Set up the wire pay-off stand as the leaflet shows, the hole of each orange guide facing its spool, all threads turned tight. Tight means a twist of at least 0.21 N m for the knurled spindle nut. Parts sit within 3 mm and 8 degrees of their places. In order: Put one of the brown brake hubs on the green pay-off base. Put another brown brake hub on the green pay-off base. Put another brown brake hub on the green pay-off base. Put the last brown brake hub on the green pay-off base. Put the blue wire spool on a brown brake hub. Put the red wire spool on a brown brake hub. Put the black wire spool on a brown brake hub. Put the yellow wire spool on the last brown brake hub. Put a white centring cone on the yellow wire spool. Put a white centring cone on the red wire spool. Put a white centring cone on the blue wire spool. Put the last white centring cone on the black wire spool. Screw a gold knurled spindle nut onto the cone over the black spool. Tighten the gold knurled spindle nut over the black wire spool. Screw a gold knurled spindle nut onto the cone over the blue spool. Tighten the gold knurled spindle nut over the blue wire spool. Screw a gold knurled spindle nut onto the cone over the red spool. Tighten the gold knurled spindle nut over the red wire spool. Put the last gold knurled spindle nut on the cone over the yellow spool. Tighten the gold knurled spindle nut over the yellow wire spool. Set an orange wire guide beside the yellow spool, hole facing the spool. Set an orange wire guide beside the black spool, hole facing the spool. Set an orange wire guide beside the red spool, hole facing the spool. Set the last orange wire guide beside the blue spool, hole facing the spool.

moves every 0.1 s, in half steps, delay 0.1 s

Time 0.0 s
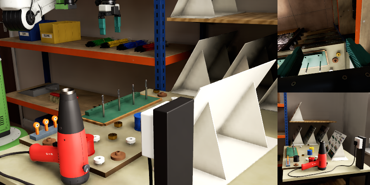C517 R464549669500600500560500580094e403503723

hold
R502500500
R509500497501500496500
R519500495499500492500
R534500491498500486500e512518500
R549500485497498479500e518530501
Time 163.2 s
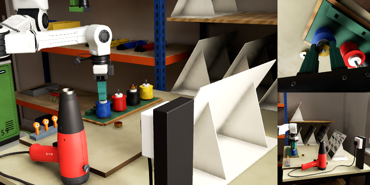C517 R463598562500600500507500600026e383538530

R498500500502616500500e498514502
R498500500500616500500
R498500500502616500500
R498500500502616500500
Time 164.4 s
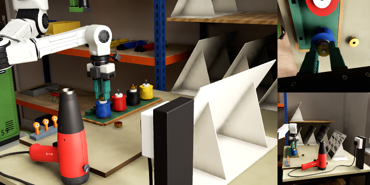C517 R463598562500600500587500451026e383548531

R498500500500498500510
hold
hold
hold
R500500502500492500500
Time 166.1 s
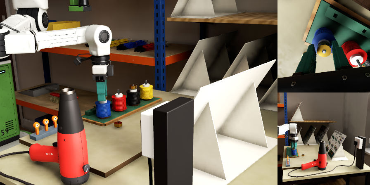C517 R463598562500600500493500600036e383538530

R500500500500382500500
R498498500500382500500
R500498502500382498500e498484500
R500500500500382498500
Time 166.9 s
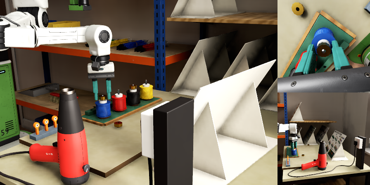C517 R463598562500600500402500478036e383532529

R500498500500382500500
R500498500500390500500e498486498
R500500500500430500500
hold
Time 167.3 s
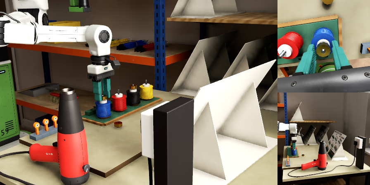C517 R463598561500600500448500415036e384529529

R500500502500496500500
hold
hold
R500500500500500500464
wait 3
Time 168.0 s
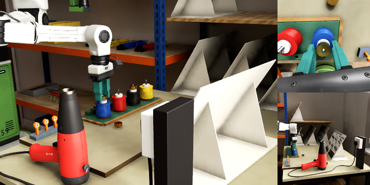C517 R463598562500600500452500412036e384528529

hold
hold
hold
hold
R500498500500526500500
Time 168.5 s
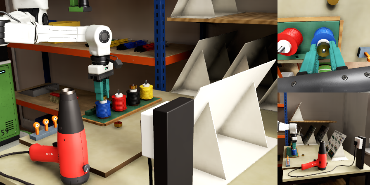C517 R463598562500600500452500412026e384528529

R500498500500572500500
R500500500500604500500
R498500500500616500500e498508500
R498500498500618500500
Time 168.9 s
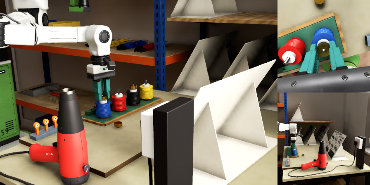C517 R463598562500600500419500441026e384530529

R498500500500618500500
R498500500500618500500
R498500500500618500500
R498500498500618500500e498514502
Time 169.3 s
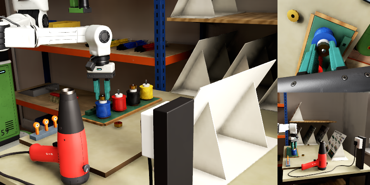C517 R463598562500600500403500522026e383533529

R498500500500618500500
R498500500500618500500e498514502
R498500500500618500500
R498500500500618500500e494512499
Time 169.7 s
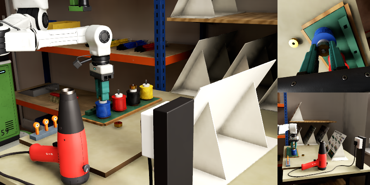C517 R463598562500600500453500588026e383536530

R498500500500618500500
R498500500500616500500
R498500500500616500500
R498500500502618500500e497518504
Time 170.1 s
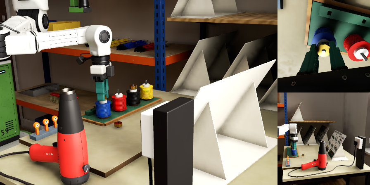C517 R463598562500600500536500593026e383539530

R498500500502618500500
R498500500500618500500
R498500500500618500500e496516501
R498500500500618500500
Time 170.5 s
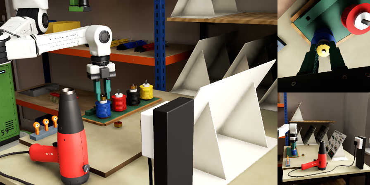C517 R463598562500600500594500534026e383544531

R498500500500618500500
R498500500500592500500
R498500500500546500500
hold
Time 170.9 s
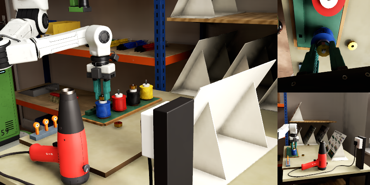C517 R463598562500600500590500457026e383548531

R498500500500502500500
hold
hold
R498500500500498500510
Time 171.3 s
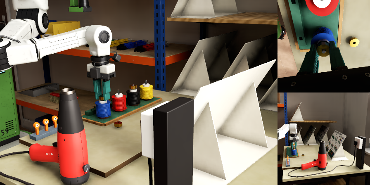C517 R463598562500600500587500451026e383548531

hold
hold
R500498500
R502498502500492500500e500492498
R502500502500452500500e497484495
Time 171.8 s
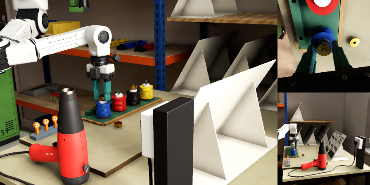C517 R463598561500600500588500452036e383548531

R500500500500408500500
R498500500500386500500
R500498500500384500500e499478496
R500498500500384500500
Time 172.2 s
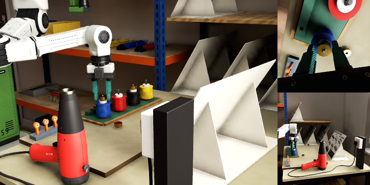C517 R463598562500600500600500504036e383545531

R500498500500382500500
R500500500500382500500e500482498
R500500500500382500500
R500500500500382500500
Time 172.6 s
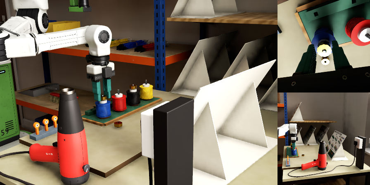C517 R463598562500600500562500578036e383541530

R500500500500382500500e502482498
R500498500500382500500
R500498500500382500500
R500500500500384500500e502484498
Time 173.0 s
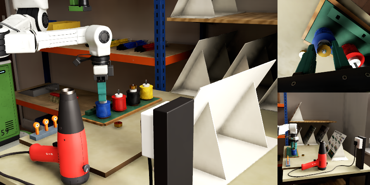C517 R463598562500600500481500598036e383537530

R500500502500384500500
R500498502500382498500e502480500
R500498500500382498500
R498500498500382500500
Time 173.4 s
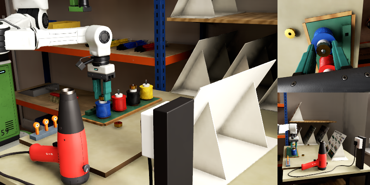C517 R463598562500600500414500550036e383534529

R498502500500382500500
R500498500498382500500
R500498500498384500500e504480499
R500498502500384500500
